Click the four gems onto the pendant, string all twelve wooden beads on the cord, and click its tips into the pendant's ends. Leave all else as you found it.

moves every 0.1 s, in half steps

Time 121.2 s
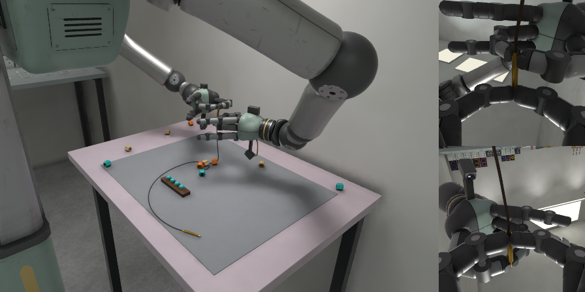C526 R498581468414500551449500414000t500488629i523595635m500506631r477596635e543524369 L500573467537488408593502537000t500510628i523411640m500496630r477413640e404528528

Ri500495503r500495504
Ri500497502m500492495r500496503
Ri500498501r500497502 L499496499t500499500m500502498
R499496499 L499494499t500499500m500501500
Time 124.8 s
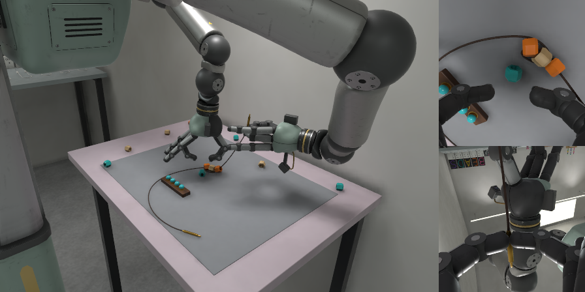C526 R518579445413500550450500413000t500488629i523586642m500506630r477578645e546516355 L489609453491600499599509509033t500526629i523398629m500476630r477398629e459498504

hold
hold
hold
L494536500500508500500t500498500m500501500
L492570497500516500500t500494500m500504500
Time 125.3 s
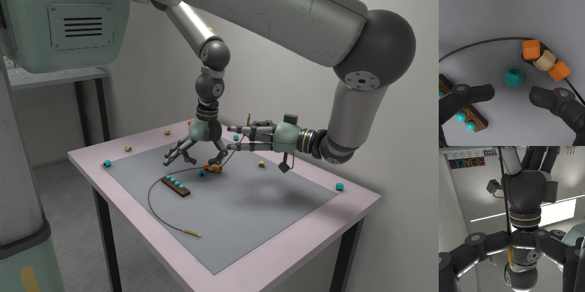C526 R518579445413500550450500413000t500488629i523586642m500506630r477578645e546516355 L488615453491600500599509505032t500525629i523398629m500476630r477398629e460499504

L492562497m500505500
L496534498
L497514500m500505500
Lt500498500m500505500
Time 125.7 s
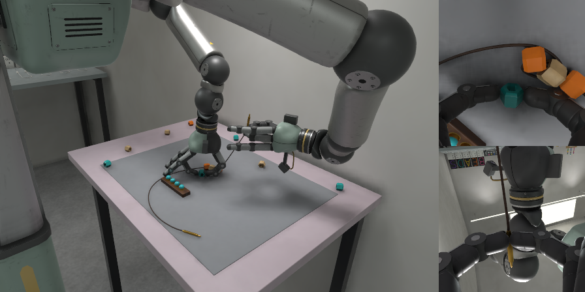C526 R518579445413500550450500413000t500488629i523586642m500506630r477578645e546516355 L489621452491600500600509502021t500520628i523398629m500482630r477398629e460505501

L496502501500502500500
Lt500502501m500501500
L496500501500500500500t500499500i500502502m500504498r500502502
Lt500497499i500506505m500508496r500506505
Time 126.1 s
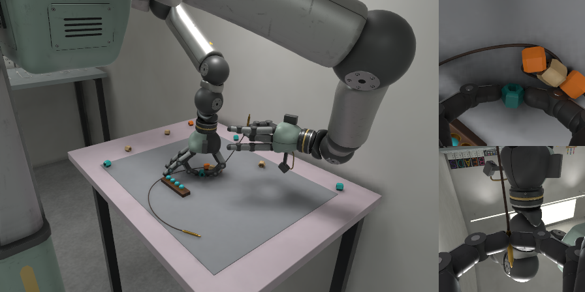C526 R518579445413500550450500413000t500488629i523586642m500506630r477578645e546516355 L488621452491600500600509501019t500520628i523399630m500484630r477398629e460505501

Lt500496499i500506505m500509496
Rt500506496m500492496 L496498501i500506505r500506505
L497486500t500495499i500506505r500506505
L500466500497498497500i500507505r500506505
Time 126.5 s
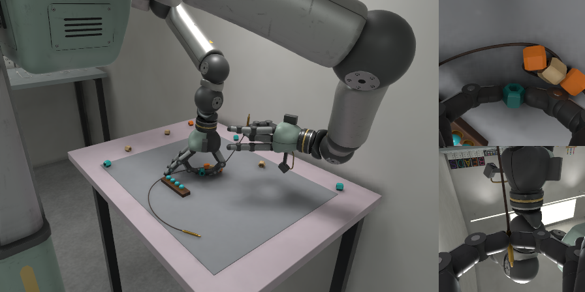C526 R518579445413500550450500413000t500488629i523586642m500505631r477578645e546516355 L488620452491600500600509501017t500520628i523406636m500485630r477403634e460505501

L507432502485494492500t500495498i500507505r500506505
L515404505465490485500i500506504r500507505
L528396507445484477500i500506503r500507505
L538404509431480474500i500504502r500507504
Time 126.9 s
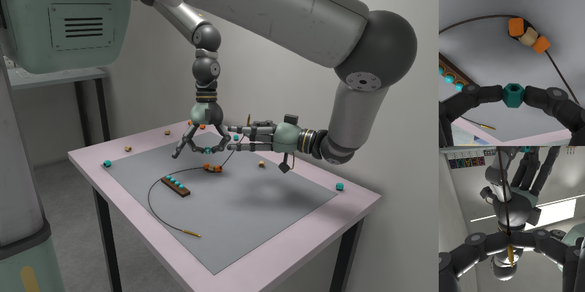C526 R518579445413500550450500413000t500488629i523586642m500505631r477578645e546516355 L494600453505595470599498510017t500520629i523415642m500485630r477410639e447497519

L543414509422480473500i500503502r500506504
L542422508421480475500i500505502r500505503
L544426507418482477500i500504502r500505502e399554534
L544426507415484477500i500502501r500502501e423566513
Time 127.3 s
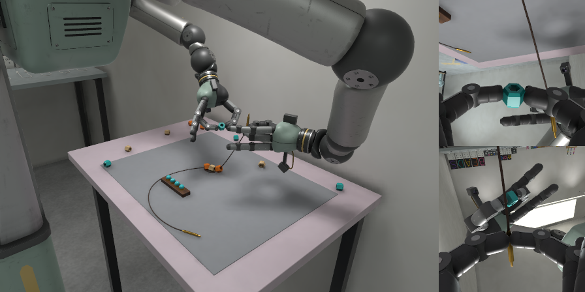C526 R518579445413500550450500413000t500488629i523586642m500505631r477578645e546516355 L504582453527560425596492527017t500520629i523419644m500485630r477417643e421504533

L548424505415486480500i500503501r500502501
L550426501419490482500i500502501r500504502
L551436479429492483500i500502501r500503501
L548454454447496489500
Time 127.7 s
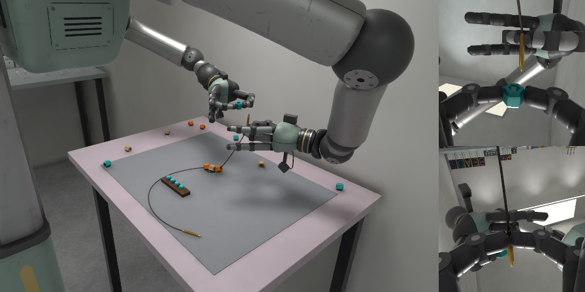C526 R518579446413500550450500413000t500488629i523586642m500505631r477578645e546516355 L515567451537509407593498537017t500520629i523421645m500485630r477420644e415521529

L540474443471498494500i500502500r500502501
L526490445
L510498467
hold
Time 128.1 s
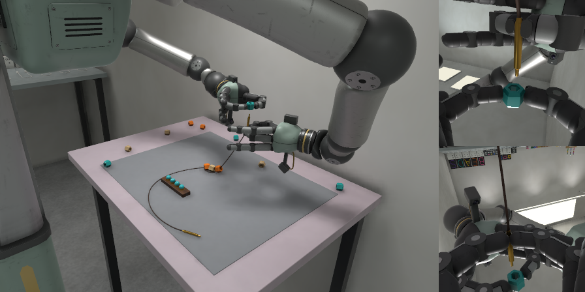C526 R518579445413500550450500413000t500488629i523586642m500505631r477578645e546516355 L521565442537501407593500537017t500520629i523423645m500485630r477422645e420528523

L496500501499500499500
L496498501
hold
hold
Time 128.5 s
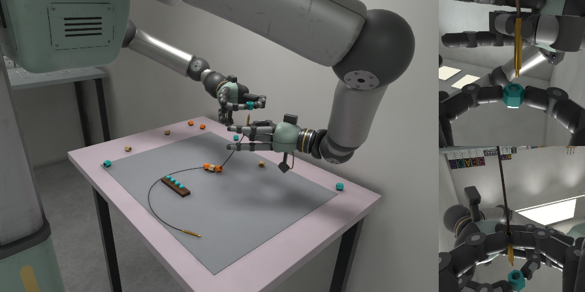C526 R518579445413500550450500413000t500488629i523587642m500505631r477578645e546516355 L521564442537500407593500537017t500520629i523423645m500485630r477422645e420529523

hold
hold
hold
hold
L498506504505500512500
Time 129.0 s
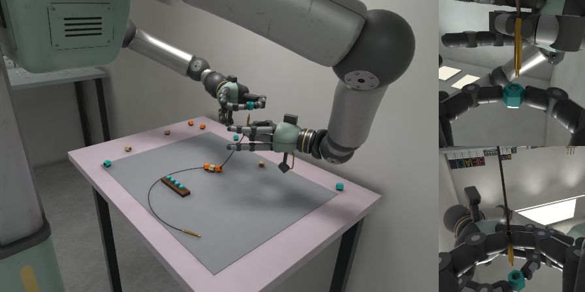C526 R518579445413500550450500413000t500488629i523587642m500505631r477578645e546516355 L521565442537501407593500537017t500520629i523423645m500485630r477422645e420529523

L500516506509500519500
L498524504508500515500
L496528501
L493524501
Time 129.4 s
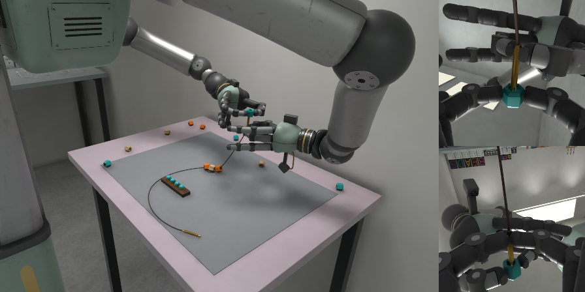C526 R518579445413500550450500413000t500488629i523587642m500505631r477578645e546516355 L521571443537508407592507537017t500520629i523423645m500485630r477422645e421527523

L494516500
L496508501
hold
L497498500
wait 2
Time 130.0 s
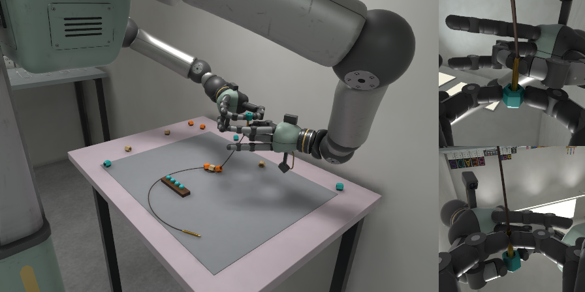C526 R518579445413500550450500413000t500488629i523587642m500505631r477578645e546516355 L520572443537508407592507537017t500520629i523423645m500485630r477422645e421528522

hold
L497500500t500497499m500504499
L497502500t500499500m500501500
Lt500501500m500499500
hold
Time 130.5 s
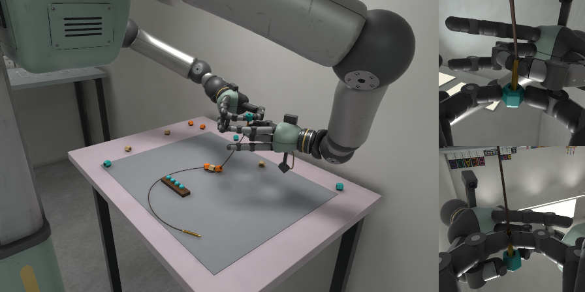C526 R518579445413500550450500413000t500488629i523587642m500505631r477578645e546516355 L520573443537508407592507537019t500520629i523423645m500484631r477422645e421528522

Lt500502499m500500499
Li500498499m500499499r500498499
Lt500502500i500497499m500497500r500497499
Li500497499
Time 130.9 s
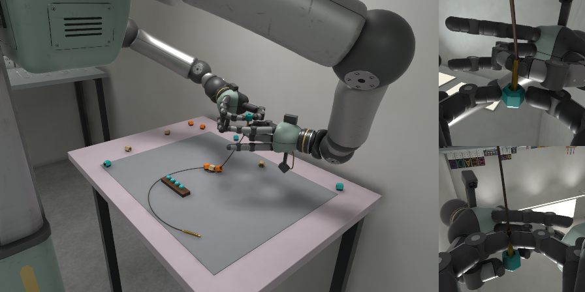C526 R518579445413500550450500413000t500488629i523587642m500505631r477578645e546516355 L520573443537508407592507537022t500522628i523421644m500482630r477420645e421528522

Li500492496r500492496
Lt500499500i500486492r500489493
Lt500497500i500479486m500501500r500480485
L494494505t500494500m500504500
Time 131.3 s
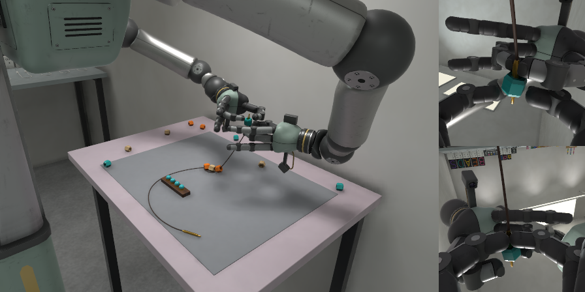C526 R518579445413500550450500413000t500488629i523587642m500505631r477578645e546516355 L520573443537508407592507537024t500522629i523407636m500481630r477408638e421528522

L492490510
L494490508m500504500
Lt500497500m500504500
Lt500497500m500504500r500499500
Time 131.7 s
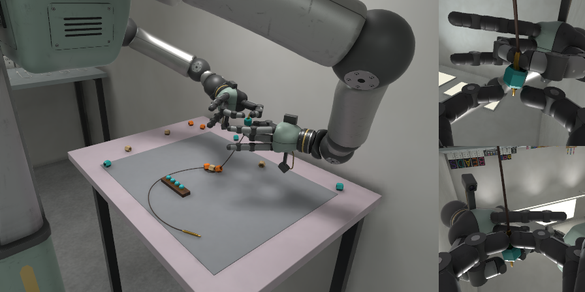C526 R518579445413500550450500413000t500488629i523587642m500505631r477578645e546516355 L520571444537508407592507537014t500517629i523398629m500485630r477398629e420528523

Lt500497500m500504500
Lt500496500m500504501
Lt500496500m500504501
Lt500496500m500505500
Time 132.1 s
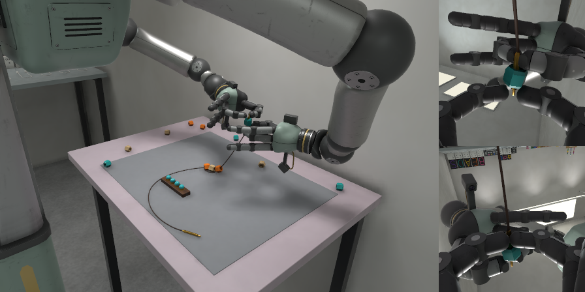C526 R518579445413500550450500413000t500488629i523587641m500505631r477578645e546516355 L520571444537508407592507537006t500513629i523398629m500490631r477397629e420528523

Lt500496500m500505500
Lt500496500m500505500
Lt500496500m500503500
Rt500505497m500494497 Lt500499499m500502498
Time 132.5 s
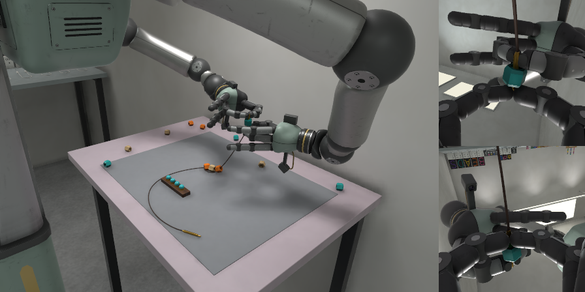C526 R518579445413500550450500413000t500488629i523587641m500506631r477578645e546516355 L520571444537508407592507537000t500510630i523398629m500494632r477397629e420528523

R497496500t500502499i500501500m500498499 Lt500498497i500505504m500505496r500504503
R497494500t500499500m500501500 L497494500i500506505r500506505
Lt500497498i500506505m500506497r500506505
Rt500498500i500500501 Li500506505r500506505
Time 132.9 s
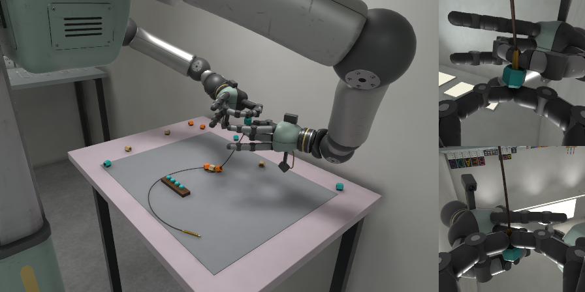C526 R518578445413500550450500413001t500488629i523587641m500506631r477578645e546515355 L520571444537508407592507537000t500510629i523403634m500495630r477402633e420527523

Rt500498500m500502500 Li500507505m500504498r500506505
Rt500496500m500503500 Li500507504
Rt500494500i500504497m500508500r500507496 Li500504503r500501501
Rt500491500i500510493m500511500r500514492 Li500503502r500499499
